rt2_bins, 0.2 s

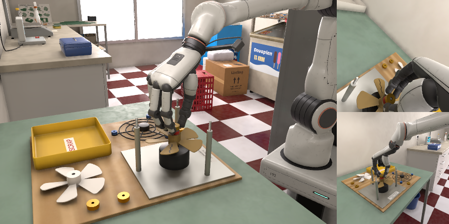R 549 -182 953, 0 0 -100, 100 -8 0, 21, tips 21 45 177, 34 87 179, 9 87 179, -14 57 94, -31 56 85. Base. Camera 1065 313 1272, -65 -66 -37, -71 70 0

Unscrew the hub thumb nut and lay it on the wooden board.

0 128 128 128 128 128 132 251 130 152 120 127 117 124 128 117 123 128 128 125 128 128 125 128 128 128
